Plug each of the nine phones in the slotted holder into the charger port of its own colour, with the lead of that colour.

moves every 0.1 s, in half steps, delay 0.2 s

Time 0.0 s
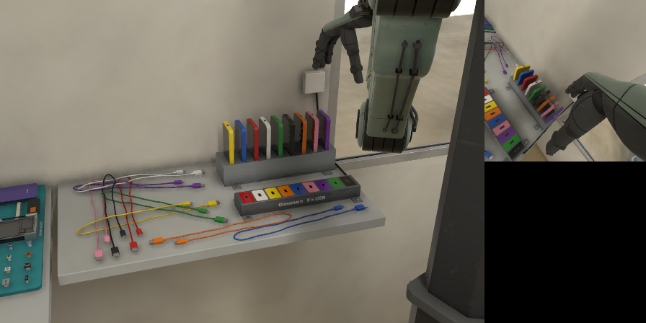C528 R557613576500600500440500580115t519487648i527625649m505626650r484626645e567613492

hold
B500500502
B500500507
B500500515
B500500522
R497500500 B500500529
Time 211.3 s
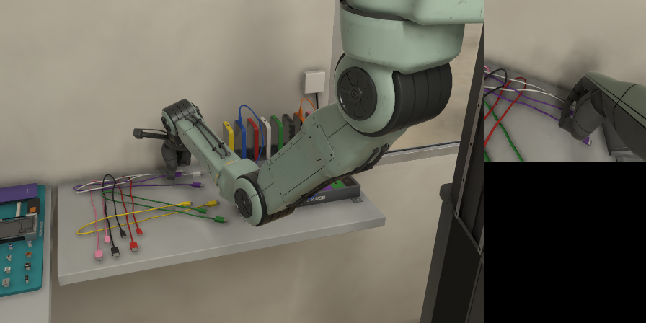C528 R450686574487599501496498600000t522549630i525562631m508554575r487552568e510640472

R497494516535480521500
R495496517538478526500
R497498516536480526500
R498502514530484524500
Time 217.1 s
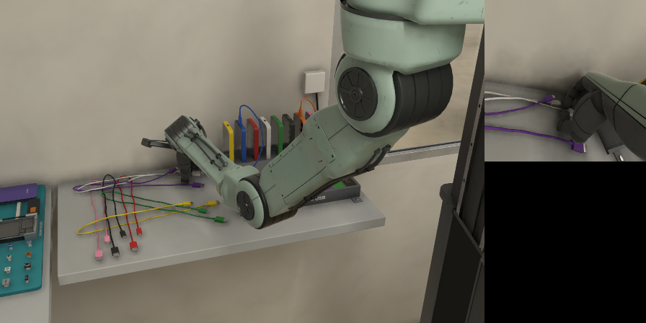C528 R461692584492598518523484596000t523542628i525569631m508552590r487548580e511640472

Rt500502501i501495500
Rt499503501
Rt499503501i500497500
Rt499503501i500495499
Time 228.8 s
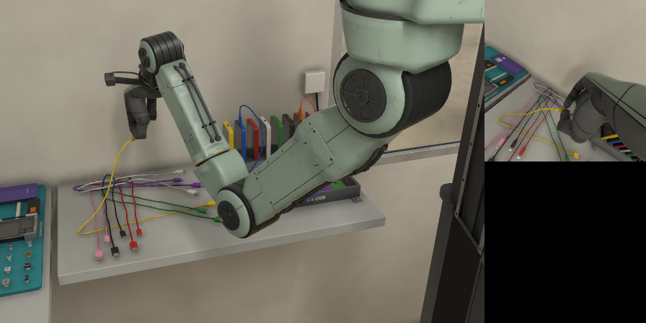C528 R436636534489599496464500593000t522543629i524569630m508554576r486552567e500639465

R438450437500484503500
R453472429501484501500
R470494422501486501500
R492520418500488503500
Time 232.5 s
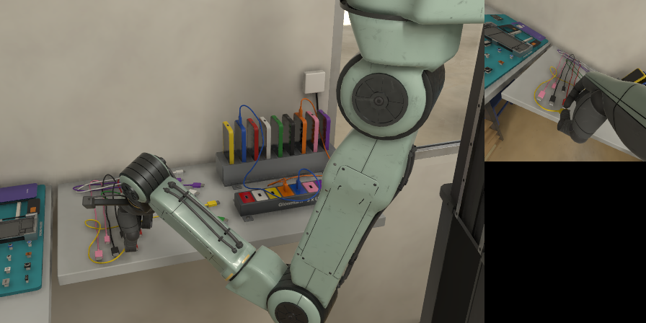C528 R439679488488599497480500598000t522543629i524569630m508554575r486552567e525662427

R523502477500524500500
R531508474500530500500
R534514474500530500500
R536520484499524499500
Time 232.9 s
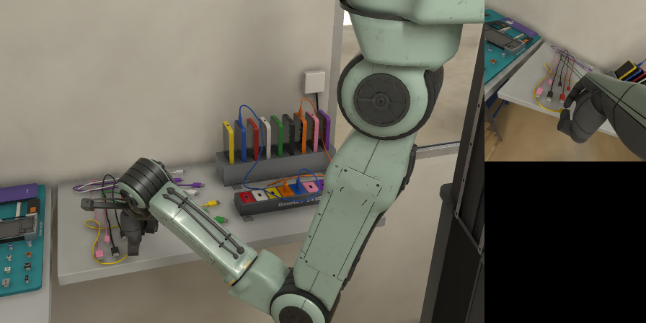C528 R442679484488599499492500600000t522543629i524569630m508554575r486552567e526663425

R534526498499516499500
R526530515500504500500
R517528529500490500500
R508524539500480500500
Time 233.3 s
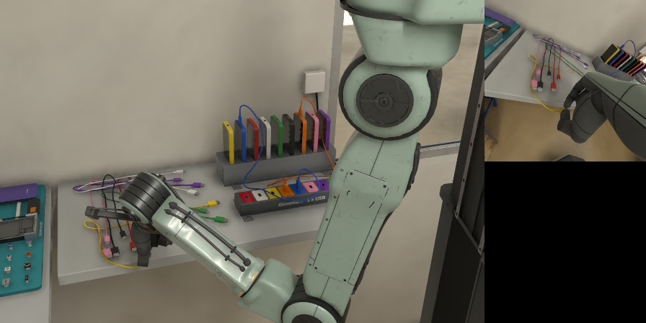C528 R450683481487599501511500599000t522543629i524569630m508554575r486552567e531664422

R504520544501476499500
R498514541501474499500
R495508536501476501500
R495504530501482501500
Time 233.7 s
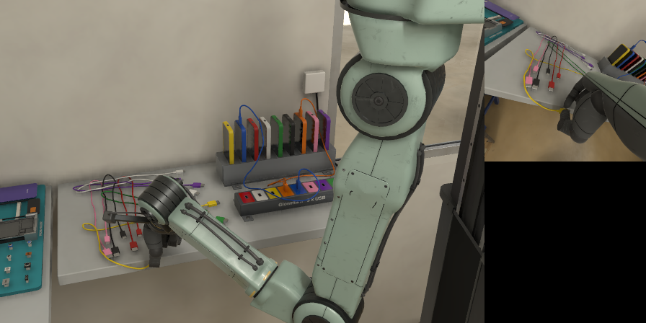C528 R452689489488599499498500600000t522543629i524569630m508554575r486552567e535665422

R494510524500488500500t501508498i500497500
R494510516500492500500t501507498i501496499m500500501
R498510506t500497503i499503504m500499514r500497513
R500500500500500500500t500500503i499500504
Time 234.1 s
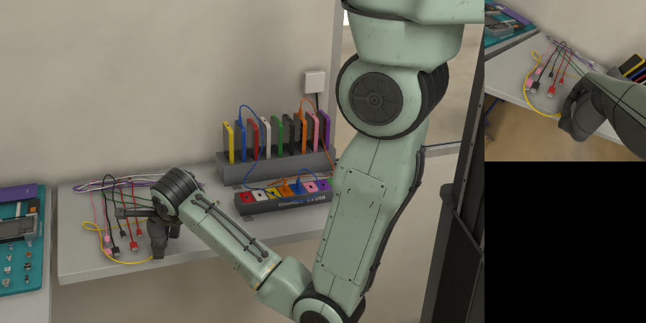C528 R452690495488599498484500599000t522548625i526562627m508554575r486552567e535664424

Rt500501503i499500503
Rt500503502
Rt501501500i501497499r501500500
Rt501506497i501493496m500500497r500500497
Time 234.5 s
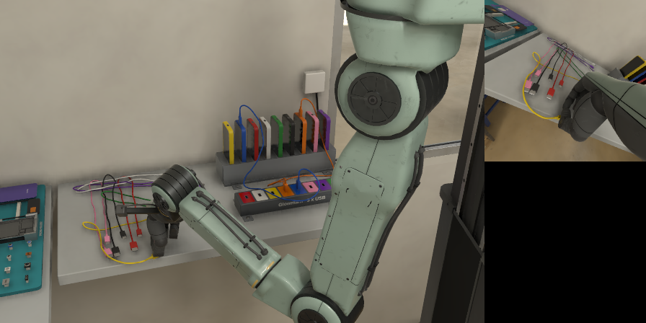C528 R451689496488599498483500598000t522548628i525564631m508552589r486548580e535664424

Rt501510494i502489493m500500496r500500496
hold
Rt501504498i501495497m500500496r500500496
Rt500499501i500499500m500500496
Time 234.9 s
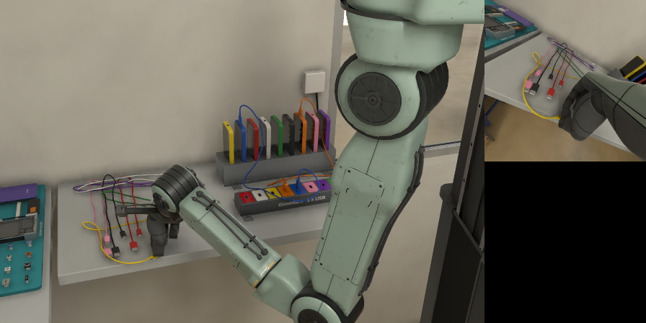C528 R451689496488599498483500598000t522549627i525562630m508553587r486549578e535664424

Ri501500500m500500496r500500497
Rt500499500m500500496r500501497
Rm500500498
Rt500498500i500502499m500500501r500501500
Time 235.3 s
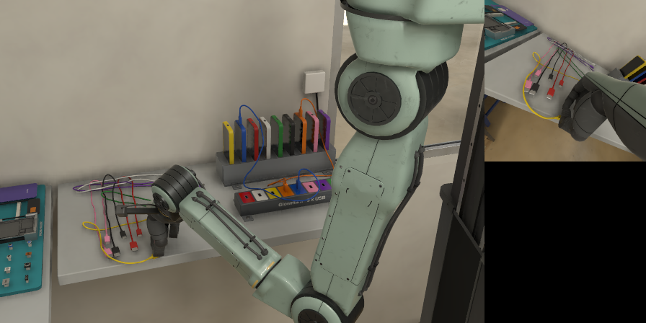C528 R451689496488599498483500598000t522548627i525563631m508553582r486549574e535664424

R499504501t500494501i498507500m500500506r500499504
R497504503t500490502i498511501m500500507r500499507
R498502506i498510501m500500507r500499507
R496498510t500492502
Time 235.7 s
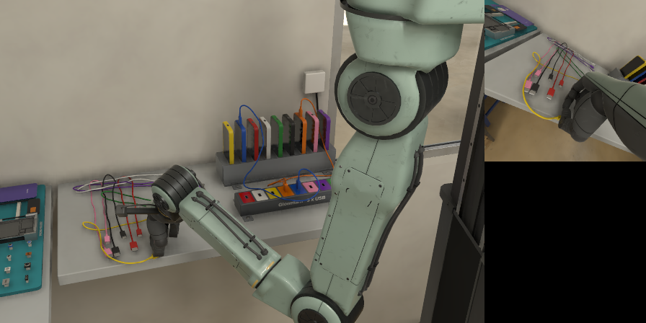C528 R451689496488599498483500598000t522547627i526565630m508552582r486549573e535664424

R495494512t500494502
R494488510500506500500
R492482512501514501500t501500501i500499500
R491480513502526504500t500502500
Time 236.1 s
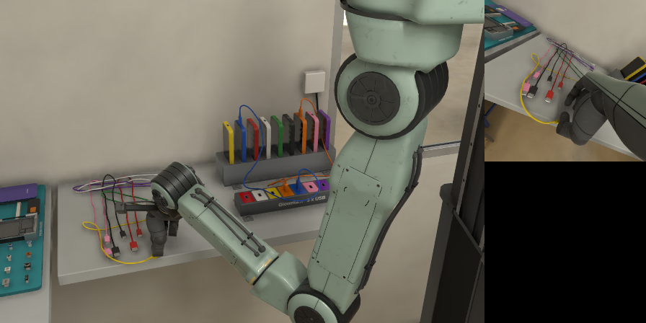C528 R451689498488599497483500598007t522537628i524575631m508552589r486548580e533664426

R488482513502538504500
R485486514502550504500
R481490515502560507500
R478494515502566507500t500501500
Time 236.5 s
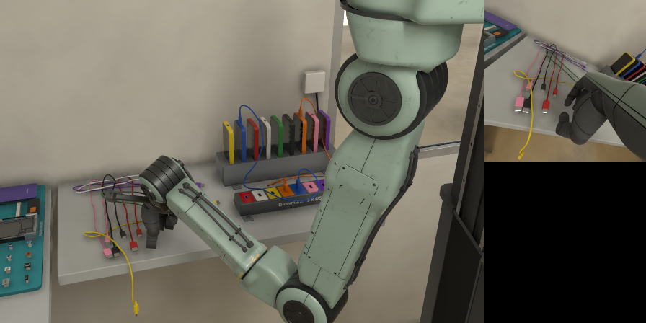C528 R448685501485599501502499600007t522537629i524574631m508552589r486548580e528663428

R480496514503568505500
R481498512503558505500
R485498511502548504500
R491498508500534503500
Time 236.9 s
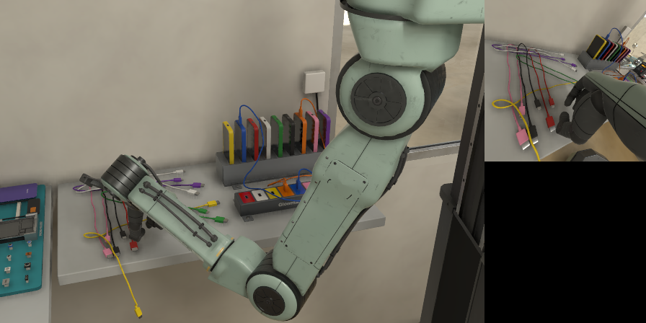C528 R444683505483598511549499587006t522538629i524574631m508552589r486548580e514658433

R493498505500522503500
R497498503
R499498501500502500500
hold
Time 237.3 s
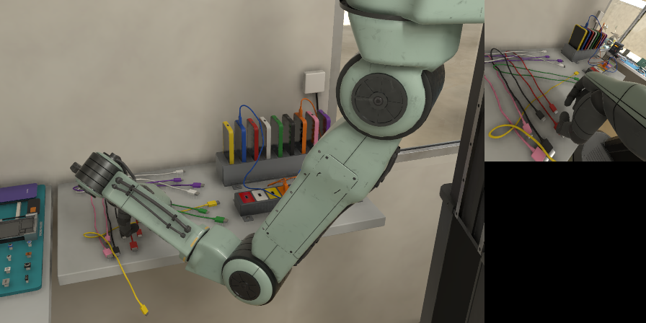C528 R441683507484597517572500570006t522538629i524574631m508552589r486548580e505654437

R500500500
hold
hold
hold
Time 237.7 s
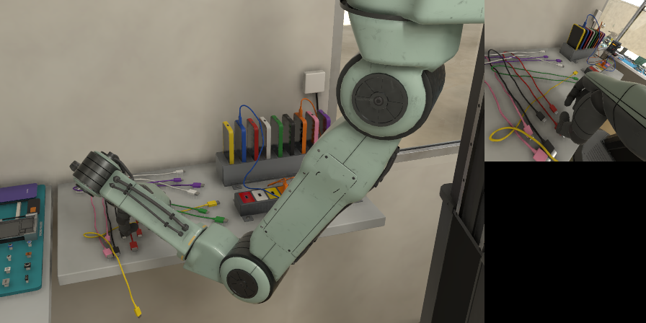C528 R441683507484597517572500569006t522538629i524574631m508552589r486548580e505654437

hold
hold
hold
hold
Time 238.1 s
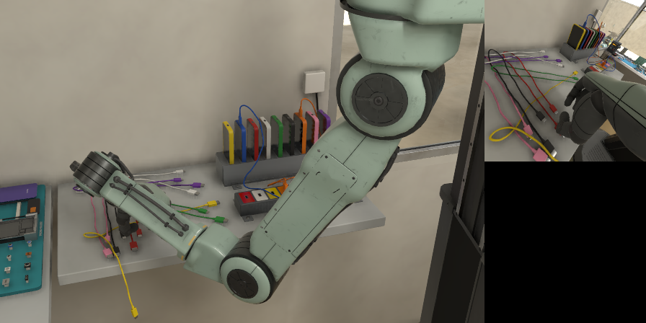C528 R441683507484597517572500569006t522538629i524574631m508552589r486548580e505654437

hold
hold
hold
hold
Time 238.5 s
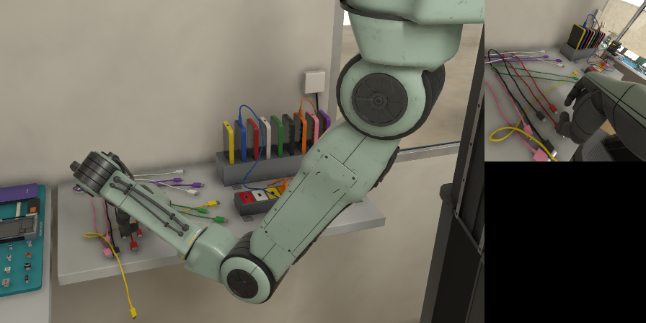C528 R441683507484597517572500569006t522538629i524574631m508552589r486548580e505654437

R498506509500506500500
R493514520499510499500
R488520535497516497500
R484524545496522496500
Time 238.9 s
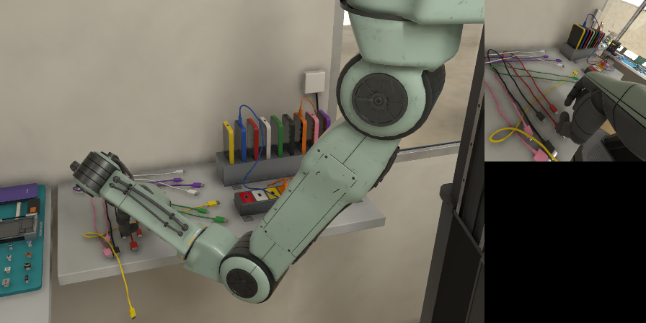C528 R441683508484597517574500568006t522538629i524574631m508552589r486548580e504653438

R485524541496520496500
R490524529497514497500
R497518513500508500500
R500512503
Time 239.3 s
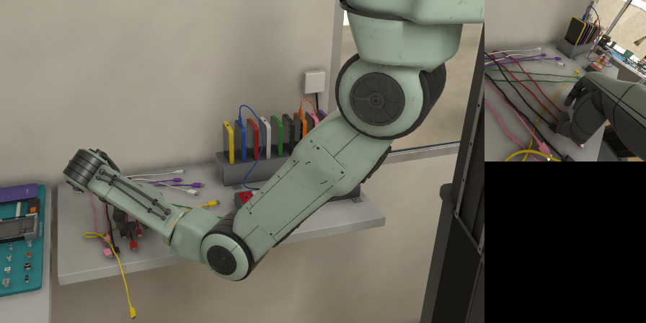C528 R438689517489598516582500557006t522538629i524574631m508552589r486548580e496646445

R506508502
R513508506
R515508510
R515510510
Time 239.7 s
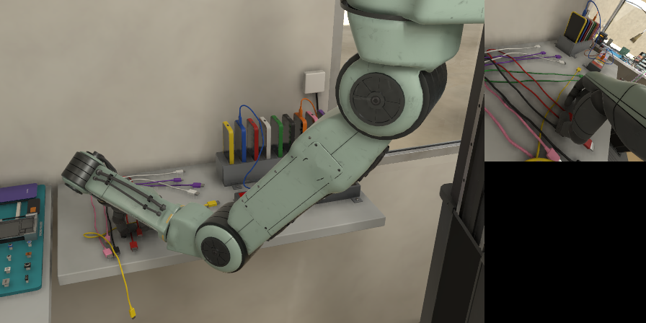C528 R438691519490598516584500554005t522539629i524574631m508552589r486548580e494645447

R512510505
Rt500501500
Rt500501500
hold
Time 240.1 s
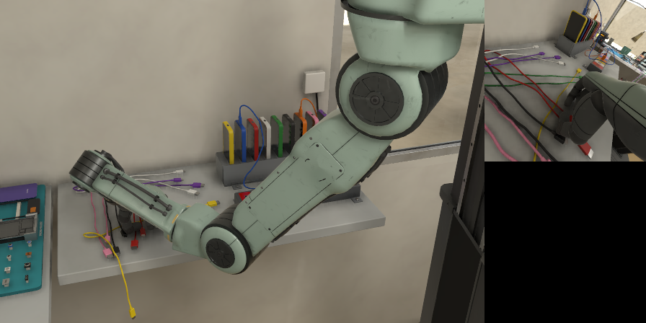C528 R441692521489598516584501554006t522538629i524574631m508552589r486548580e496646447

hold
hold
hold
Rt500502500i500497500
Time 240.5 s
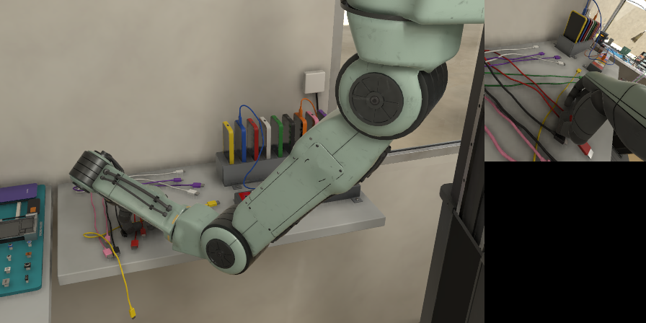C528 R441692521489598517584500554005t522539628i524574630m508552589r486548580e496646447

Rt500504500i500495500
hold
Rt500503501i501496501
Rt500503501i501496501
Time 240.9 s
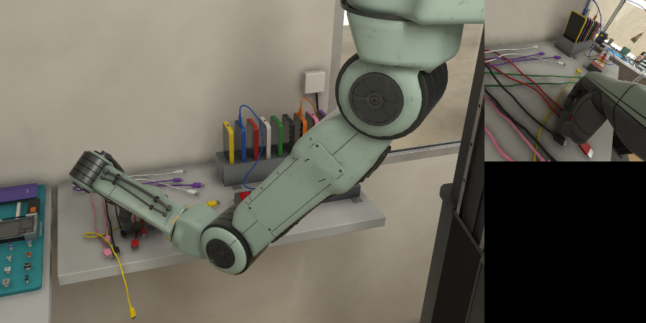C528 R441692521489598517584500554002t523540628i524570630m508552589r486548580e496646447

Ri501495501
R500508500499500499500t499503500i500495500
Rt499504500i500495499
Ri500495499
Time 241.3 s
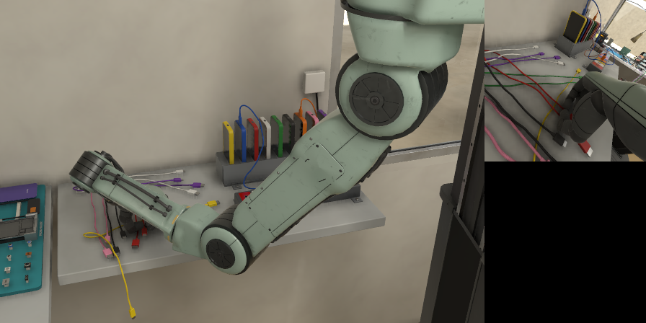C528 R441692521489598517584500554000t523543628i525565631m508552589r486548580e496646447

Rt500499501i500499500
Rt501510495i502490494m500500499r500500498
Rt503521487i504480485m500500496r500500496
Rt505529481i507474478
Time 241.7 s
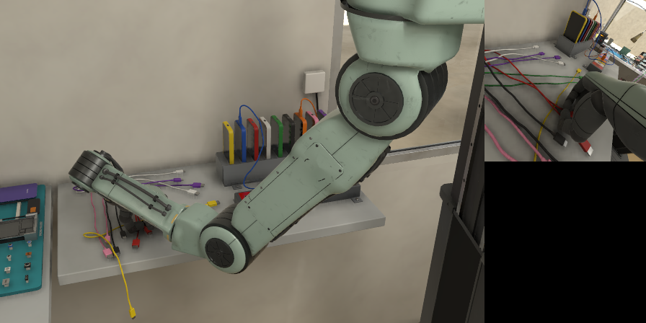C528 R441692521489598516584500554000t522544628i525562631m508552589r486548580e496646447

Ri506474478m500500496r500500496
Rt504528482m500500496r500500497
Rm500500496r500500497
Rm500500496r500501497
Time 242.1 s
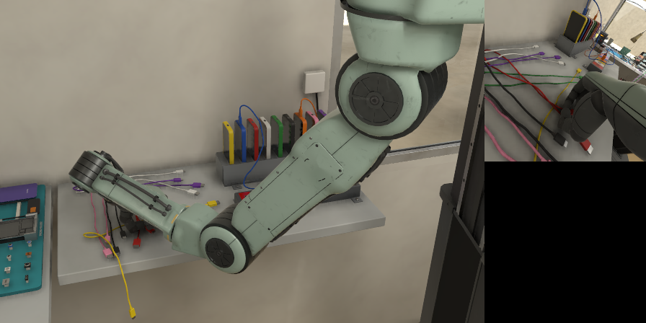C528 R441692521490598516584500554000t523547627i526561630m508553585r486548575e496646447

Rm500500496r500501497
Rt505528481r500501497
Rm500500497r500501497
Rm500501497r500501497
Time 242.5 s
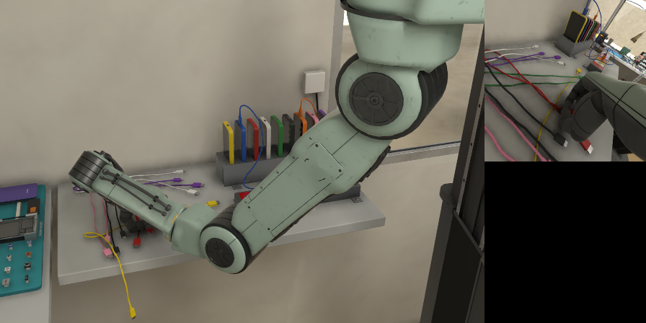C528 R441692521490598516584500554000t523547627i526561630m508553579r486549571e496646447

Rr500501498
R503502500r500502498
R503494500
R501484499i507473478
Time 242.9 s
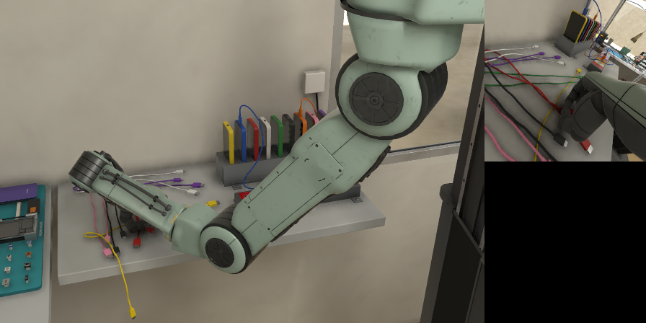C528 R441692521490598516584500554000t523547627i526561630m508554576r486551568e496646447

R501472499t504525484i506476481m500501499
R500472497t503522487i505479484m500501497r500501498
R500486500t502519490i504482487
Rt502515492i503485489
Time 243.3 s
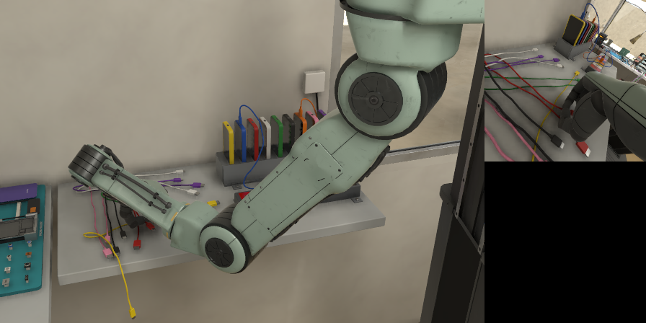C528 R441688520490598516584500554000t523547628i525561631m508554575r486552567e496646447

Rt502514492i503485490m500500501r499500500
Rr500500501
hold
Rm500500501
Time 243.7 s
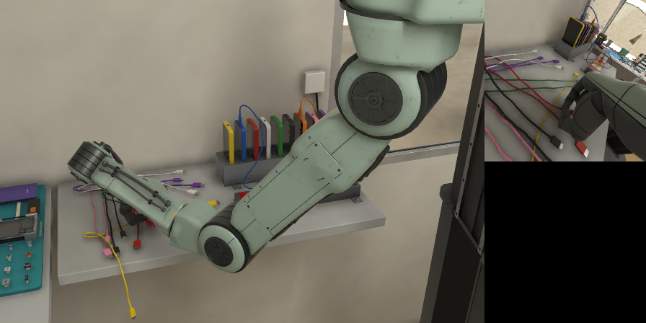C528 R441687521490598516584500554000t523547629i526561631m508555574r486552566e496646447

Rr500499501
R499496501500498500500
R496488504500496500500
R495472512499490499500
R491456519497484497500
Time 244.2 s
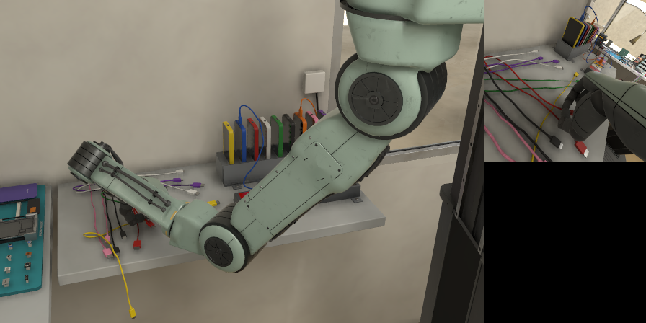C528 R441687521490598516584500554000t523547629i526561631m508555575r486552567e496646447

R488438529497480497500
R485424538497476497500
R483416549497474497500
R484416560497474497500
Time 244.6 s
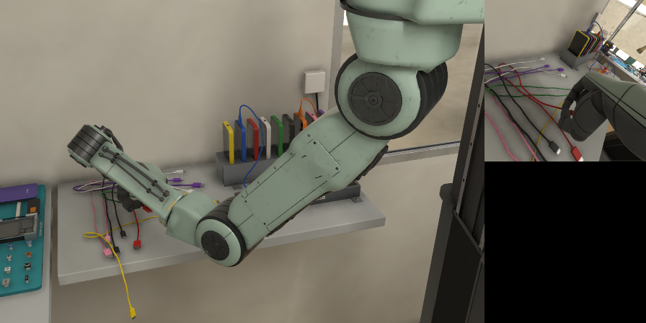C528 R439677525490599513577500563000t523547629i526561631m508555575r486552567e494643450

R487418569499476499500
R489424576499478499500
R495434584499476499500
R504444589501470499500t502516491i503484488
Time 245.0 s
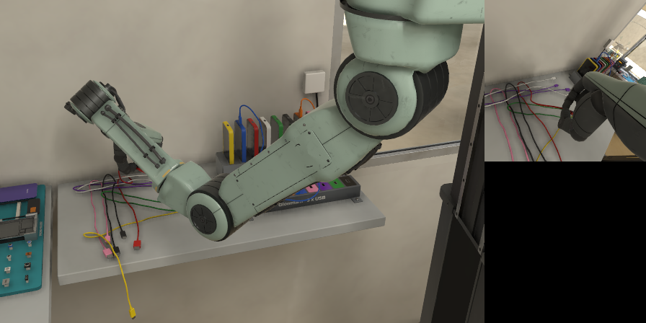C528 R436659538490599509564500577000t523547629i526561631m508555575r486552567e489635459

R515460588501466499500t503519489i504481486
R529478585500462497500t503522486i505479483
R543498578498458496500t504524484i506477481
R555520568500454494500t504527481i506474478
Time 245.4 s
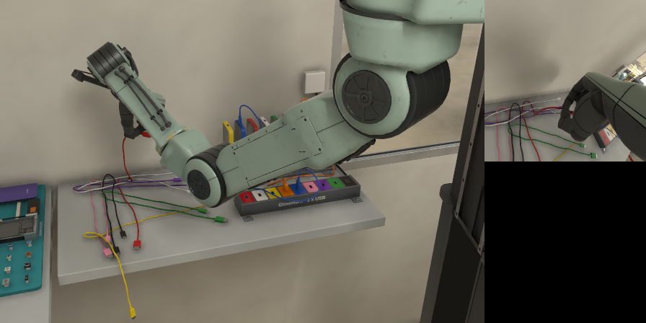C528 R436646557490599505545500589000t523547629i526561631m508555575r486552567e489626471

R561542552501456490500t505529479i507473475
R564562536499460486500
R565576520499464483500
R563588510502468483500
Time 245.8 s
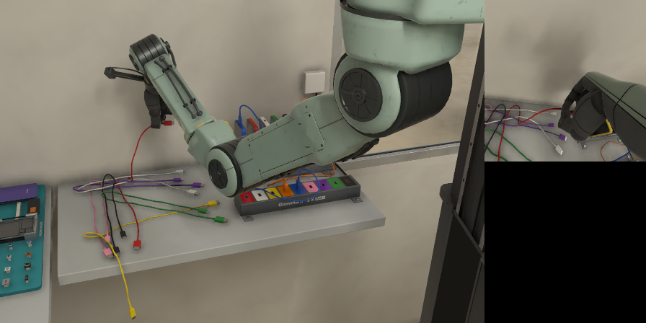C528 R448650572495600501513500599000t523547628i525561631m508555575r486552567e499628479

R557592505502472483500
R549594499502476483500
R542590498503482484500
R534582495503484487500
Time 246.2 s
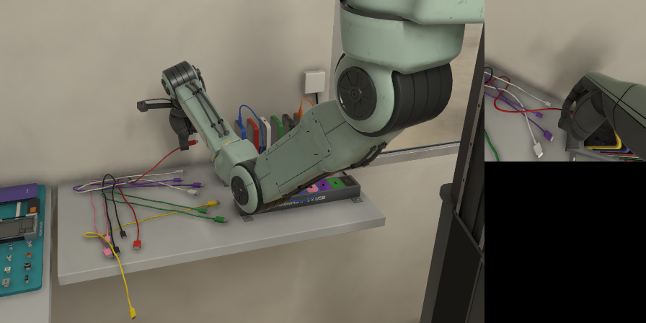C528 R462668575509600501487500599000t523547628i525561631m508555575r486552567e509636476

R525566496502488491500
R518550495502492494500
R511532497503494497500t504526482i506475479
R504516498t503522486i505478483m500500498r500501498
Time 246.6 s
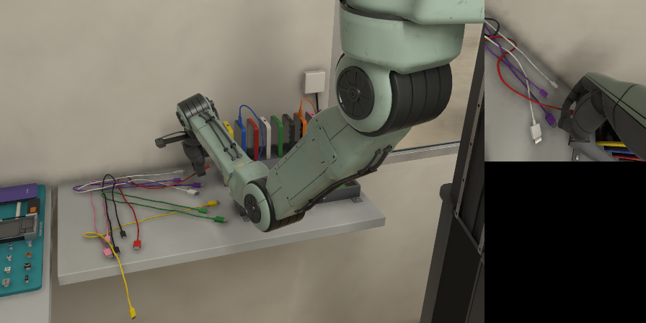C528 R470686575519598504474500597000t523548628i525561631m508555575r486552567e515643471

R501508499t502518489i504481486m500501497
Rt502515492i503485489m500500498
Rt502514492m500500501
Rr500500501
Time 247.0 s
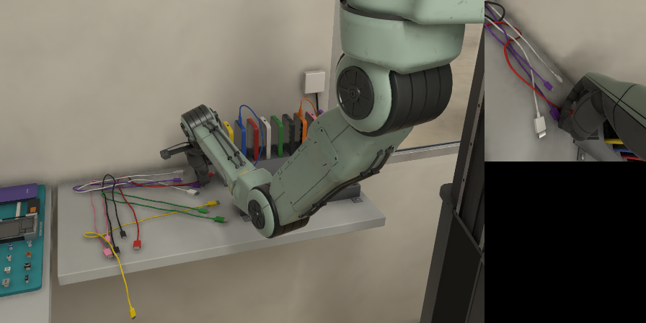C528 R472691574520598506472500596000t523547629i525561631m509555573r486552566e516644470

Rm500499502
hold
hold
Rt501512493i502487491m500500502r500499502
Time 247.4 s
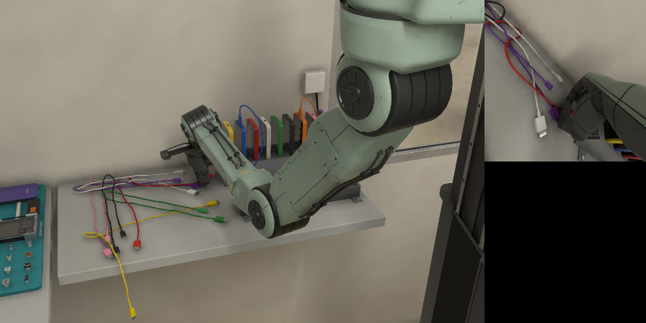C528 R472691574520598506472500596000t523547629i526561631m509554575r486552566e516645470

R501502499t500504496i500497495m500499506r500498505
Rt500495499i499509498m499498512r500497510
R500500500t500492500i498513499m499500510r500499508
R500496500t500491502i498513501m500500508r500499507
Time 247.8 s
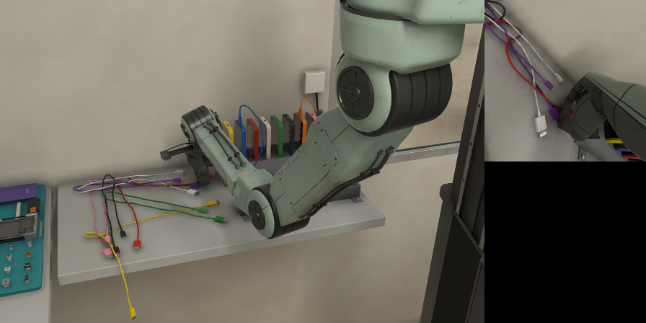C528 R472691574520598506472500596000t522546628i525562630m509553579r486551570e516645469

R499492499t500494501i499507501m500500503r500499505
R497484495500504503500t500498500i500501500m500500502
R492474485502508504500i500499500m500500501
R484468467502516507500m500500501
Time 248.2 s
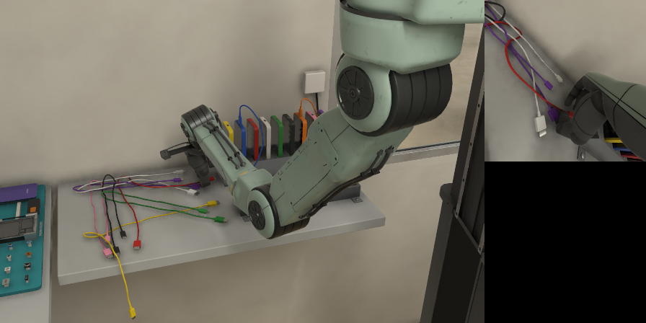C528 R472690574520598506472500596007t522538629i524575630m508552588r486549579e516645469

R473464449502526513500
R460466427502538515500
R449472407504546520500
R443482393504552522500
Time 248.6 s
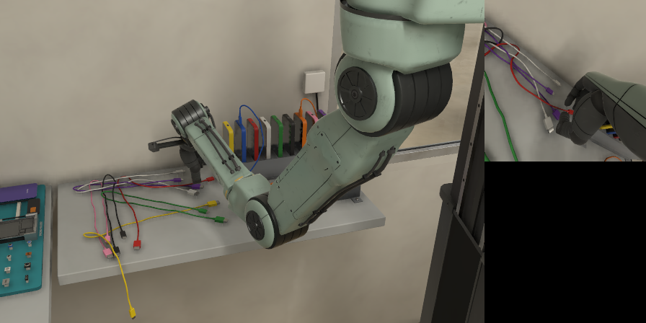C528 R467683565512599505488496599006t522538628i524575630m508552589r486548580e515647465

R440490387503554524500
R440494387503554524500
R438496386503554524500
R437496385501554523500
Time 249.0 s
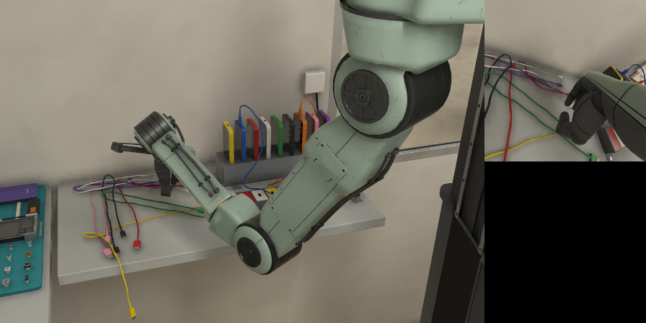C528 R453679542496600507528494596006t522538628i524575630m508552589r486548580e511651453

R438496389501552523500
R445502400503546521500
R453510415501540517500
R467516438501530511500
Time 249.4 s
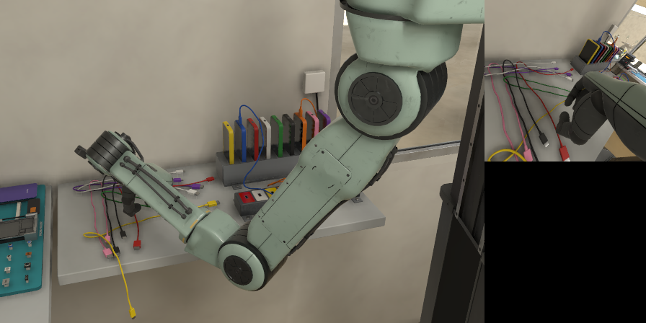C528 R439678517482597515564500577006t522538628i524575630m508552589r486548580e504652443

R476518460500520508500
R486516480
R495514493
R499508499497500500500
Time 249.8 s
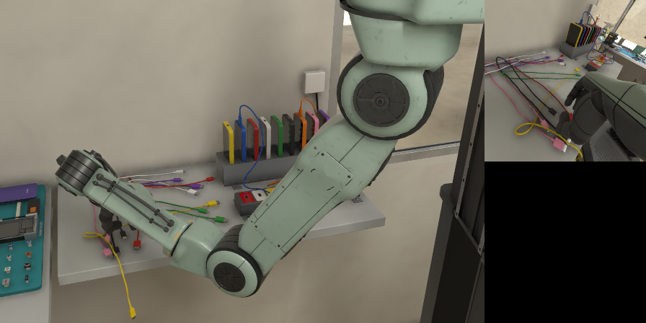C528 R432681506478595521578504562006t522538628i524575630m508552589r486548580e499651438

R500502500
hold
hold
R496506510497504497500
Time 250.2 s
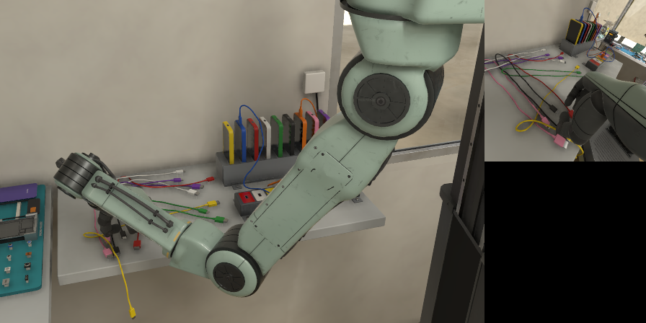C528 R432683505478595520578505562006t522538628i524575630m508552589r486548580e499650438

R491512519495506493500
R486516531491510489500
R484520539488512487500
R485522541488512487500
